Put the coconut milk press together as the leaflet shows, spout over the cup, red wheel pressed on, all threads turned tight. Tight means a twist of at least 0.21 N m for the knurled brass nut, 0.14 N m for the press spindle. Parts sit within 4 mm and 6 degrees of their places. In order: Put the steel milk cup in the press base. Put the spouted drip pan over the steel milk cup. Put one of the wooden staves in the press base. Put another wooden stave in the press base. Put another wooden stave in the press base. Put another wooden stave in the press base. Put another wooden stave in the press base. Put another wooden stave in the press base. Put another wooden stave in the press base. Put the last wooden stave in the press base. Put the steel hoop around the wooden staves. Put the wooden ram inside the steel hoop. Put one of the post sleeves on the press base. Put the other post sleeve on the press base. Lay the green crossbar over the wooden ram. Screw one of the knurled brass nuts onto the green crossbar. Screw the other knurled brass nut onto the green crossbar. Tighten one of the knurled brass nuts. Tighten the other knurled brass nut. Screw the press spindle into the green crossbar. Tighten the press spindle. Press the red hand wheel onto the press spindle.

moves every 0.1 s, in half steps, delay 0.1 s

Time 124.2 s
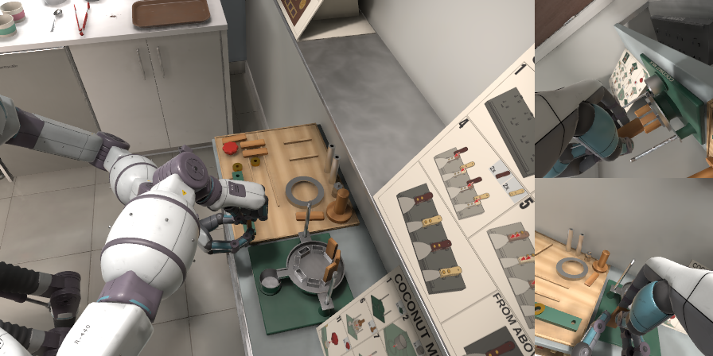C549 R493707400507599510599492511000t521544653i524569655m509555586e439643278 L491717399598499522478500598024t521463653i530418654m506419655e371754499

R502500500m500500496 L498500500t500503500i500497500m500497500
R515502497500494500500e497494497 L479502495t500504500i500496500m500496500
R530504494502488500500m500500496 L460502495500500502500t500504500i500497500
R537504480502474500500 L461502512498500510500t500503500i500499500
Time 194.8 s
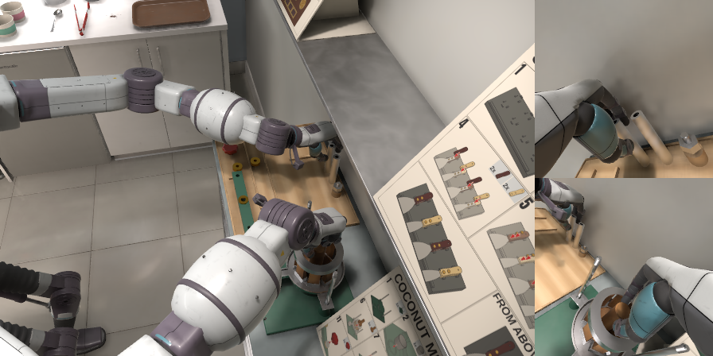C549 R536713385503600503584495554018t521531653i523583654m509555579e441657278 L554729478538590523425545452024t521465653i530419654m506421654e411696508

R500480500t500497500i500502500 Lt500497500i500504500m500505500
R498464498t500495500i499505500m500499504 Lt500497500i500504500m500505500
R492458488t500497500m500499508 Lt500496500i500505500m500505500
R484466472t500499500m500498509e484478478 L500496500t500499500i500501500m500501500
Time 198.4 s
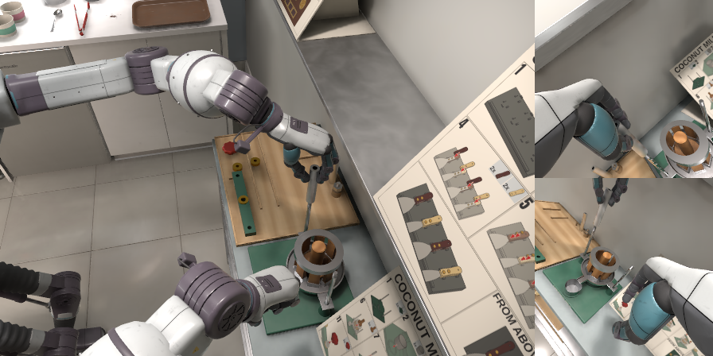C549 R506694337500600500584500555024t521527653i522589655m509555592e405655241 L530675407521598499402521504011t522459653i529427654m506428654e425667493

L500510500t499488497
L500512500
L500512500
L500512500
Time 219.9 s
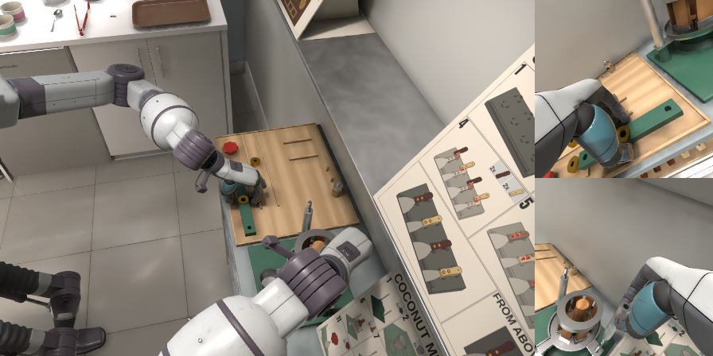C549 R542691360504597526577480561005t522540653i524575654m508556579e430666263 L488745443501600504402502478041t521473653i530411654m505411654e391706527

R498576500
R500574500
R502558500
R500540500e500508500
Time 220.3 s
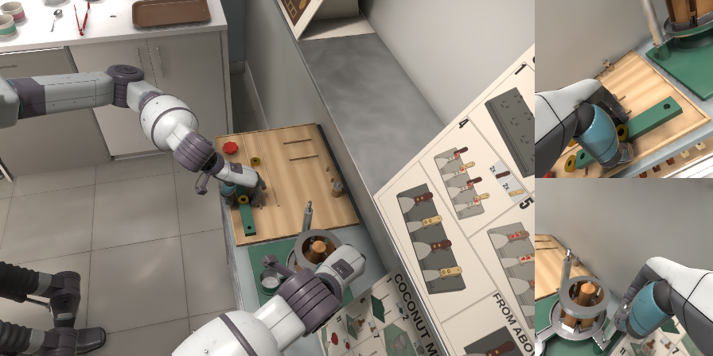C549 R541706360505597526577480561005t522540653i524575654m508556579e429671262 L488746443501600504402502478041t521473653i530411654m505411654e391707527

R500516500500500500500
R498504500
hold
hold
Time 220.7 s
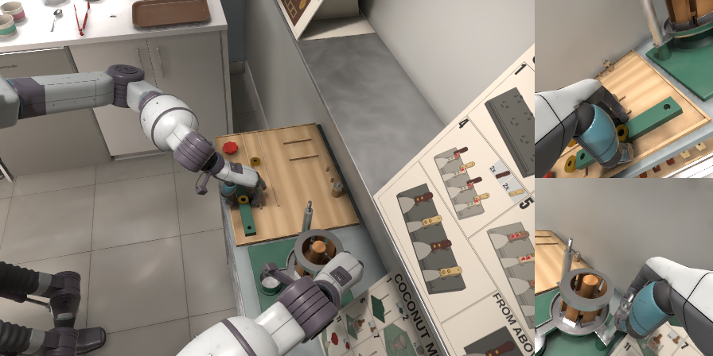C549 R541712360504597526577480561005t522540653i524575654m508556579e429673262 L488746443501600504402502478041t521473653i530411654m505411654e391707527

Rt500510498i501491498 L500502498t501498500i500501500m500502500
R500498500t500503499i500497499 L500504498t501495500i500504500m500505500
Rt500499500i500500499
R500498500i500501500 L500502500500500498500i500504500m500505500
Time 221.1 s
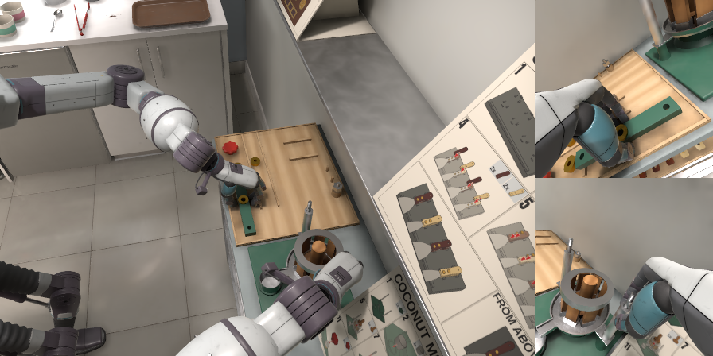C549 R541712360504597526577480561006t522539653i524576655m508556579e429673262 L488747443501600504402502478037t521471653i530412654m505413654e391707526

Lt500497500i500504500m500505500
R500494500t500499500i500501500 L500500500i500504500m500501500
R500476500t500497500i499502500 Lt500497500i500505500
R500452500t500493500i499507500m500499503 Lt500496499i500503499m501503499
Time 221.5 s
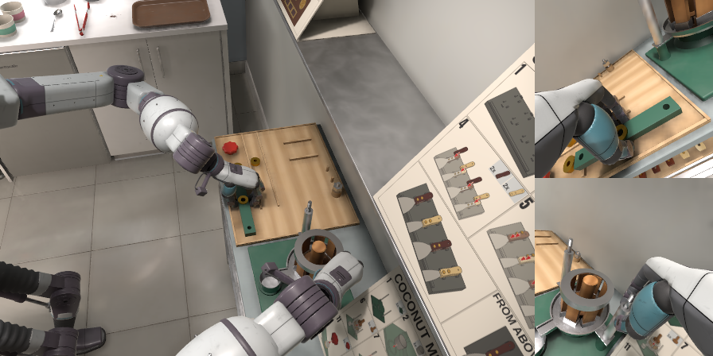C549 R541711360504597526577480561009t522538653i524578655m508556579e429672262 L488747443502600504402503478030t522467653i530417655m505417655e390707526

R500430500t500495500m500498505 Lt501485496i499509497m501507498
R498424500m500499509 Lt502475492i499515495m501509497
R494434499m500500508e504468501 Lt502473492i499517495m500509497
R485454493498500502500e495474493 L500496500t502473492i500517495m500510497
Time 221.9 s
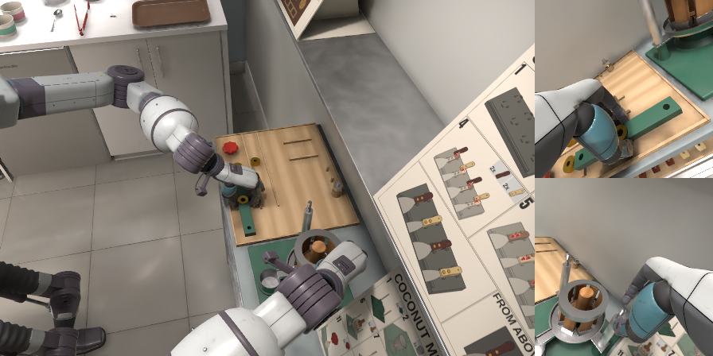C549 R541699360504597526577480561017t522532653i523585655m508554585e429669262 L488747443502600504402503478027t522466652i530419654m506418654e390707526

R461476475491504502500m500500503 L500480500
R435492459487506503500m500500503 L502460498e510480502
R408498443481508504500 L512446482e525474489
R391500435478510505500m500500502 L520436464e541476472
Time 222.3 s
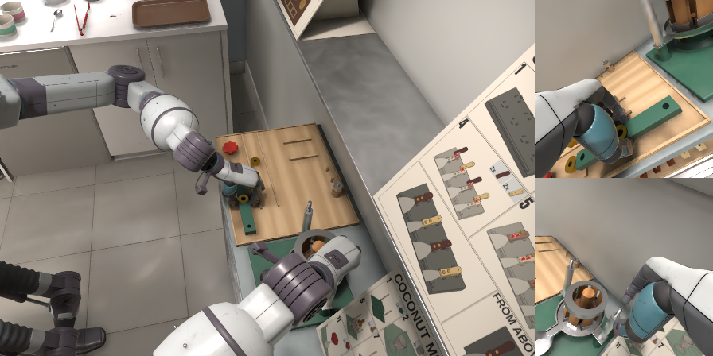C549 R534693356504598520579484560017t522532653i523585655m509554591e425665257 L488745443502600504402503478026t522465653i530419654m506418655e391706527

R390500433476510505500 L532430438500500500500e560476450
R399506437478508507500 L542420421498500500500e572468434
R421504450484506507500 L549416408e578462423
R444504465490504506500 L547412406e578456417
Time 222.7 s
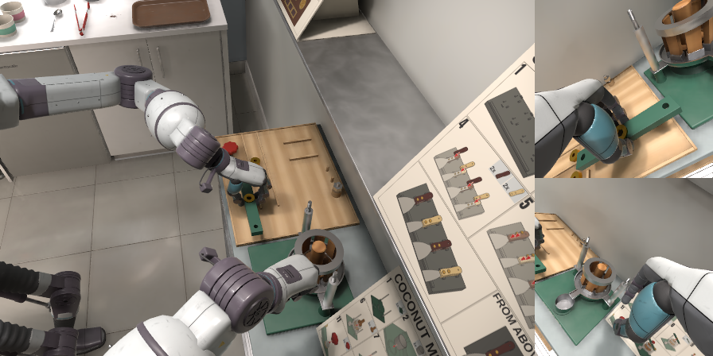C549 R513694342502600505583495556017t522532653i523585655m509554592e410661245 L494732432502600503402502478026t522465653i530419654m506418655e402701518

R471502483495502503500 L540410402500500500500e574454414
L538406404498500500500e567450412
L538408404e561448411
L541408407e557444408
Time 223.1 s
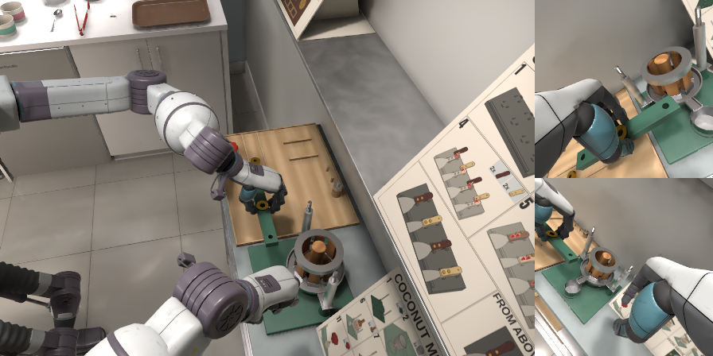C549 R506694337501600501584499554017t522532653i523585655m509554592e405661241 L503715413501600502402502478026t522465653i530419654m506418655e417692501

R498502500 L557416410498500498500e552442405
L573422418e546440402
L591432430e539440400
L599446440498500500500e533442399
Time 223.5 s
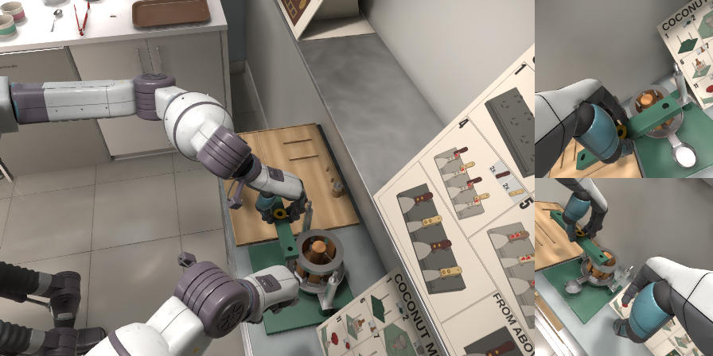C549 R506694337500600500584499554017t522532653i523585655m509554592e405661241 L515699394501600501402501478026t522465653i530419654m506418655e428681481

L594456453e522450411
L577468466e514460427
L547488480499500496500e507476461
L522502493e503484488
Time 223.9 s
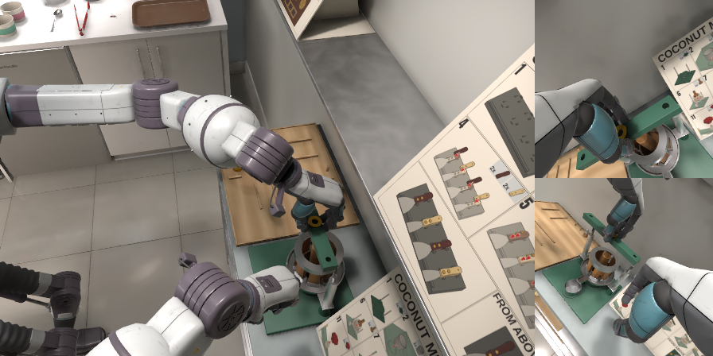C549 R506694337500600500584500554017t522532653i523585655m509554592e405661241 L533691384500600500402500478026t522465653i530419654m506418655e434670461

L506508501t503474491m500511495e499496506
Le498498508
hold
hold
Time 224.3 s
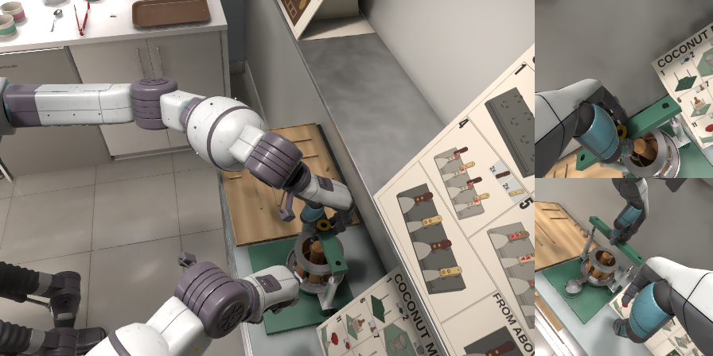C549 R506694337500600500584500554017t522532653i523585655m509554592e405661241 L537692383501600500402501478026t522465653i530419654m505419655e434669460

hold
R498498500
L498492500
R496496499
L496492499
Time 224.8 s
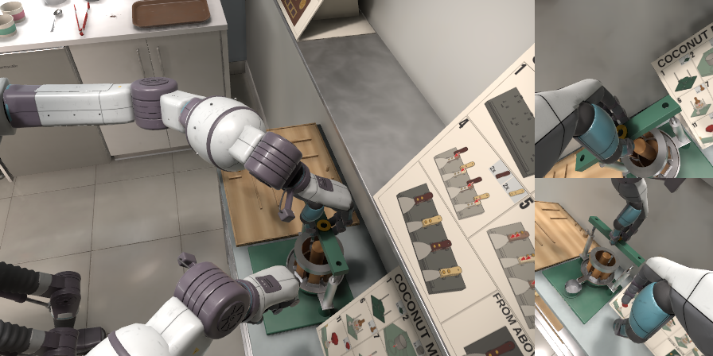C549 R506694337500600501584499554017t522532653i523585655m509554592e405661241 L537692383501600500402501478026t522465653i530419654m505419655e434669460

L496492501
hold
hold
L498494500502502500500
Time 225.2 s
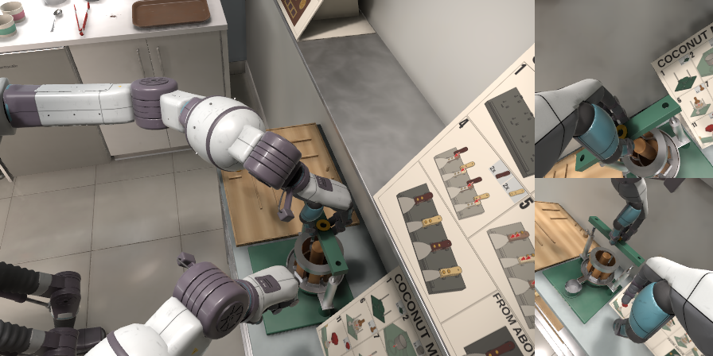C549 R505694337500600501584499554017t522532653i523585655m509554592e405661241 L536692383502600500402501478026t522465653i530419654m505419655e434669460

L498494498504504499500
L499496496506504499500
L498496498
L498500500
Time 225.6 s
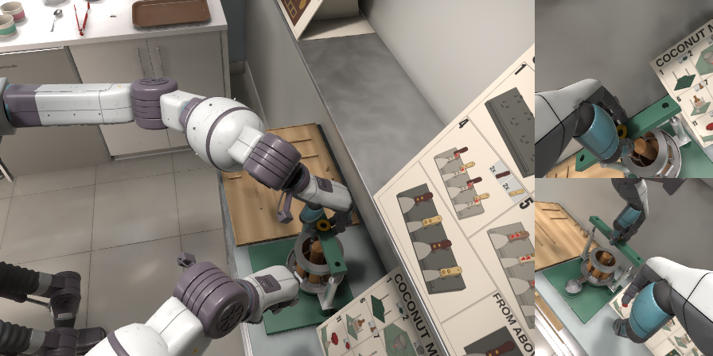C549 R506694337500600501584499554017t522532653i523585655m509554592e405661241 L537692383502600502402502480026t522465653i530419654m505419655e434668459

L498502500
L498506500
L498504500
L498506500
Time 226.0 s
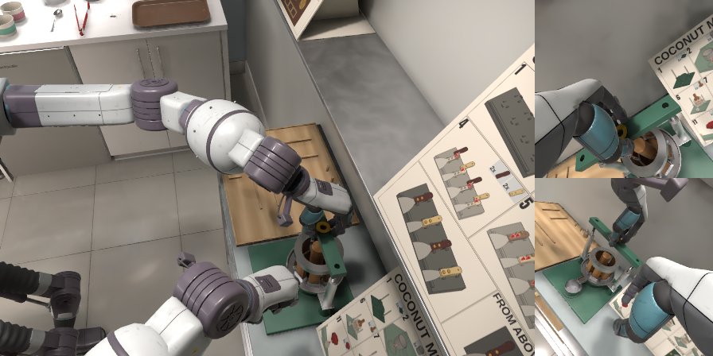C549 R506694337500600501584499554017t522532653i523585655m509554592e405661241 L537694382502600503402502480026t522465653i530419654m505419654e434669459

L498506500
L498506500
L498506502
L498506502
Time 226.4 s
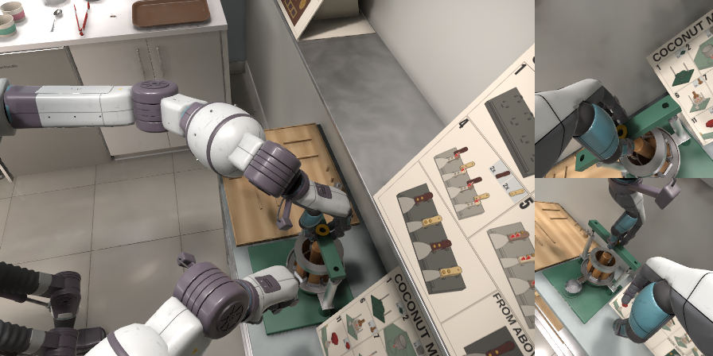C549 R506694337500600501584499554017t522532653i523585655m509554592e405661241 L537696382502600503402502480026t522465653i530419654m505419654e434671459

L498506500
L498504500
L498502498
L498500498
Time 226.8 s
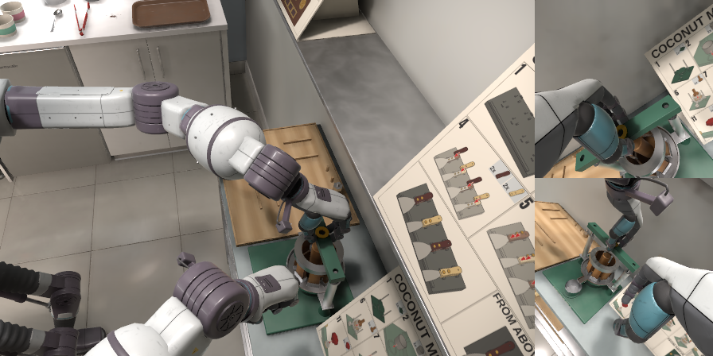C549 R506694337500600501584499554017t522532653i523585655m509554592e405661241 L536699382502600503402502480026t522465653i530419654m505419654e434672460

Lt501473491
L500496502
hold
L497496503
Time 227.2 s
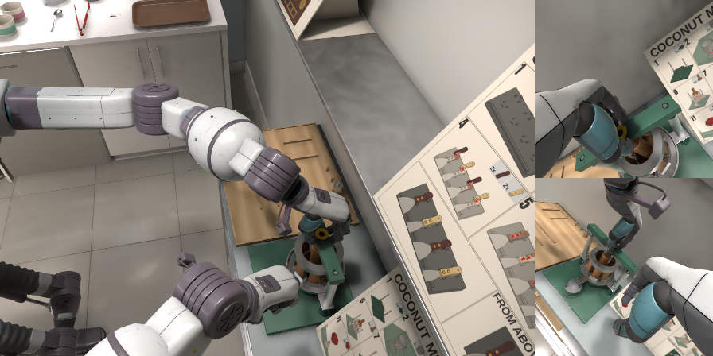C549 R506694337500600501584499554017t522532653i523585655m509554592e405661241 L537700382502600503402502480026t522465653i530419654m505419654e434673460

hold
L496496499
L497496497
L498496498
L500496500
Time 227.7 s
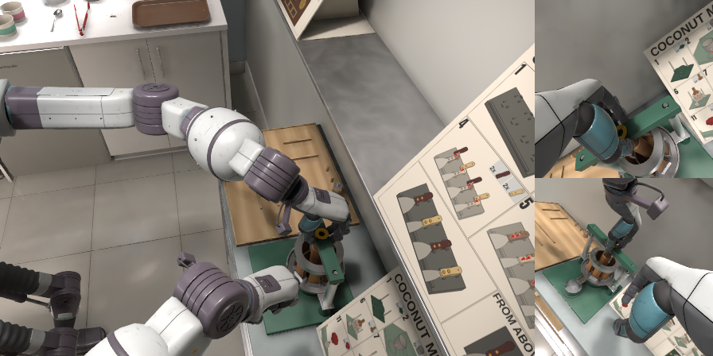C549 R505694337500600501584499554017t522532653i523585655m509554592e405661241 L536700382502600503402502480026t522465653i530419654m505419654e434673460

L500496502
hold
L496496501
L496496499
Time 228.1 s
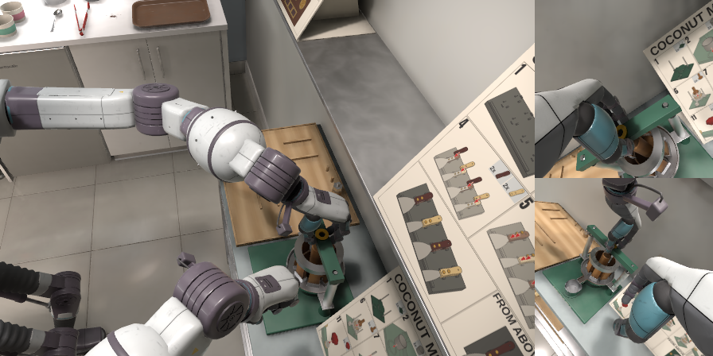C549 R506694337500600501584499554017t522532653i523585655m509554592e405661241 L537701383502600503402502480026t522465653i530419654m505419655e434674460

L496498499
L498500500e500496502
L498504500e500498502
L498504500e498504502
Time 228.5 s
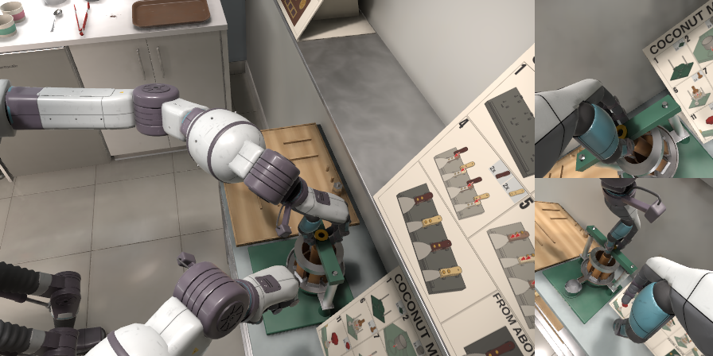C549 R506694337500600501584499554017t522532653i523585655m509554592e405661241 L536702382502600503402502480026t522465653i530419654m505419654e434674460

L498504500e498504502
L498504500e500500500
L498504500e500502500
Le500500500
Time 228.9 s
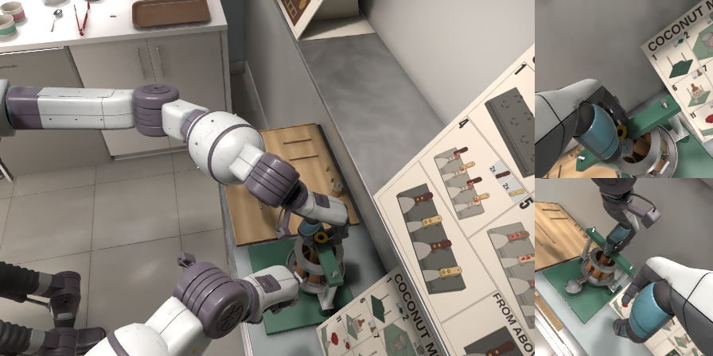C549 R506694337500600501584499554017t522532653i523585655m509554592e405661241 L537704382502600503402502480026t522465653i530419654m505419655e433675460

L498496500
hold
hold
Rt500497501i500503500 L500498500t500482495i500511497m501507498
Rt500495501i500504500 Lt500496499i500503499m500502499
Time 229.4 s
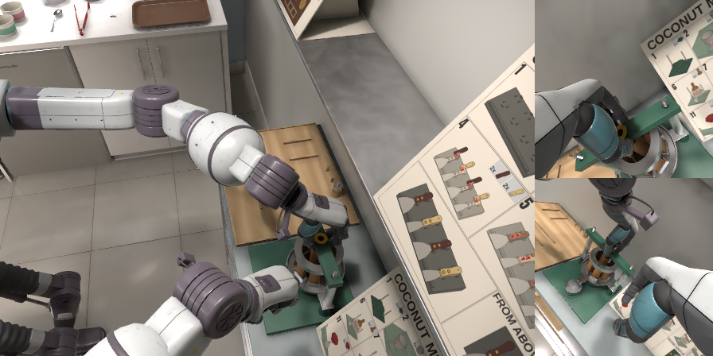C549 R505694337500600501584499554017t521532653i523585655m509554592e405661241 L537705382502600503402502480026t522465653i530419654m505419654e433675460

Rt500496500i499504500 L498496500t500501500i500499500m500499500
Ri499502500
Li500499500m500499500
L500496502t500501500
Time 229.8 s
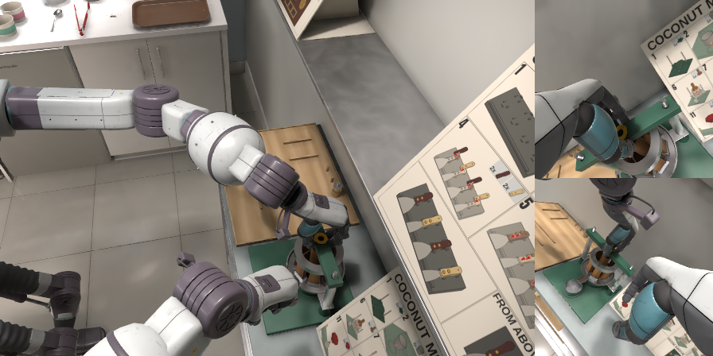C549 R505694337500600501584499554024t521527653i522589655m509554593e405661241 L536705382502600503402502480030t522467653i530417655m505417655e433675460

L500478502t500503500i500497500m500497500
R499500504 L499460504t500508500i500493500m500492499
R497506524 L497452516500502500500m500494500
R493512550 L492460537t500504500i500497500
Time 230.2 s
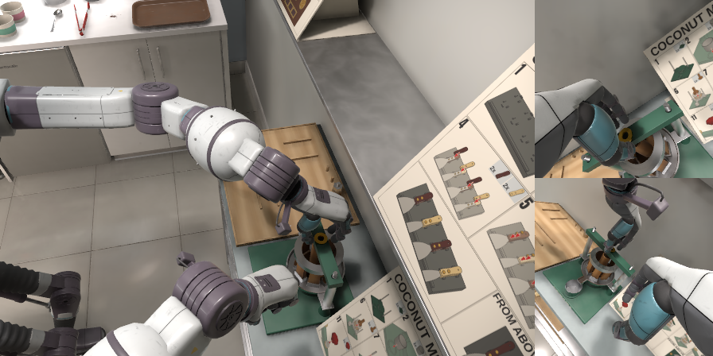C549 R505694337500600501584499554024t521527653i522589655m509554593e405661241 L536699383502600503402502480041t522472653i530411655m505411654e434673460

R490522584500498500500 L484462572500504500500e488488571
R486528608498496500500 L477466603498508502500e480492600
R483534625 L470478628498510502500m501500500e469506622
R480534629500496500500 L463496637498512502500e459518628
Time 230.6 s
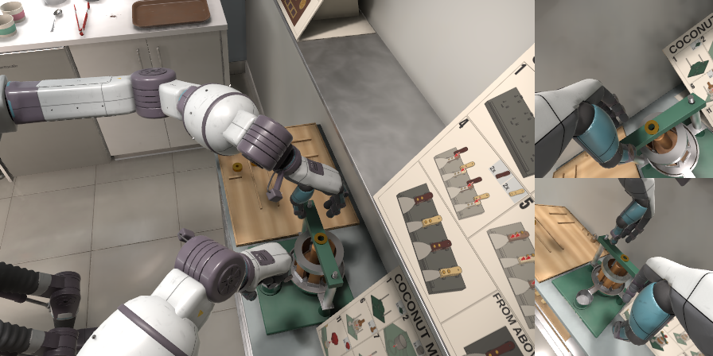C549 R503699355500600500583500556024t521527653i522589655m509554593e413662247 L533692398502600502401502484044t522475653i530410655m505410655e431671473

R476538628502496500500 L459518636500512502500
R474538625502494498500e564508563 L458530632500514502500
R473542623e563510567 L455546627499514504500
R470542625500494500500e564512574 L455552627497514503500
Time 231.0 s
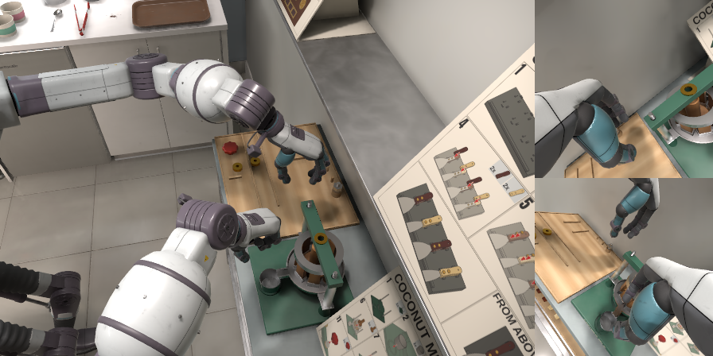C549 R498707381500600501581499558024t521527653i522589655m509554593e426664259 L524695425502600502400502493044t522475653i530410655m506410655e421676499

R470542625500494500500e562518579 L453552627498514502500
R470546625e561520585 L453556627498514502500
R475544623500496498500e559522593 L452554625500514502500
R477544624500494498500e555526594 L452552623500514502500
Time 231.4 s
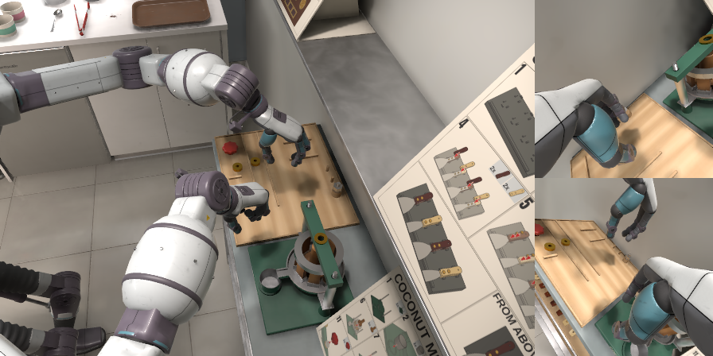C549 R491715406500600500580499561024t521527653i522589655m509554593e439667275 L515706451502600501400502503044t522475653i530410655m506410655e405685521

R479542624502494498500e551524601 L450548622498514502500
R479540624502494498500e546524605 L450548624498512502500
R481540625e542524608 L450544626498512502500
R480542627500496500500e537526613 L450540626500512502500
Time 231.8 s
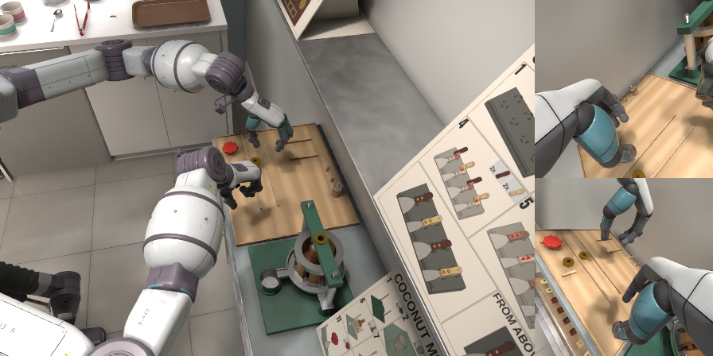C549 R487724431501600501577499564024t521527653i522589655m509554593e450671296 L504716476501600501401501513044t522475653i530410655m506410655e386690538

R482540627500496498500e531526618 L450534622500512502500
R484540628500494498500e525526618 L455528613500510502500
R484540626e518528615 L464518590498506500500
R487538622502496498500e511524615 L476510562498504500500
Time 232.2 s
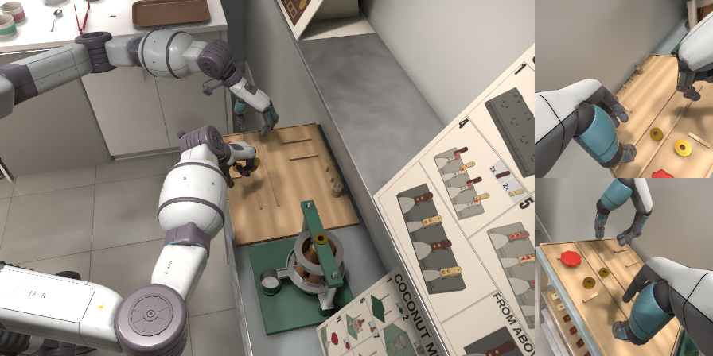C549 R483732457501600500575499566024t521527653i522589655m509554593e456677320 L494723500501600500402501521044t522475653i530410655m506410655e367690549

R488534610e505520606 L487506532
R492532590502498498500e501516588
R495528558e498518557
R499526531
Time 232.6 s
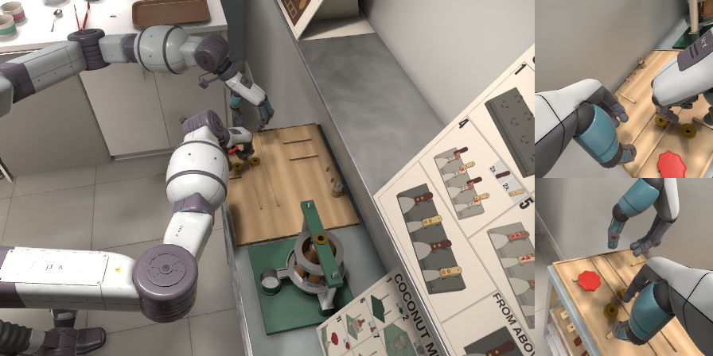C549 R481739479501600501574499567024t521527653i522589655m509554593e457680342 L492724506501600499402501522044t522475653i530410655m506410655e361690552

R500514508
hold
R500498498
R500500500500498500500
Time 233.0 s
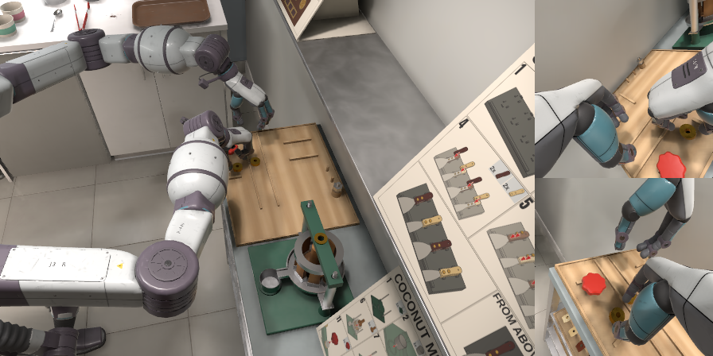C549 R480742481501600502574498567024t521527653i522589655m509554593e457683346 L492724506501600500402501522044t522475653i530410655m506410655e361690552

hold
hold
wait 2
R502500500 L502500500
R504502501
